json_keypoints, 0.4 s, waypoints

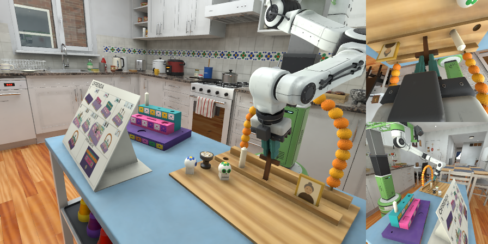R 711 188 120, -37 5 -93, -11 -99 -1, 13. Base. Camera 1300 370 375, -69 -65 -30, -70 71 6
{"arm": {"points": [755.9, 181.7, 230.8, 713.0, 203.8, 119.8, 709.3, 171.3, 119.6]}, "base": [0.0, 0.0, 0.000]}

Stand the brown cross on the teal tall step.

{"arm": {"points": [755.5, 171.4, 290.4, 711.9, 187.2, 179.2, 709.6, 167.3, 179.1]}}
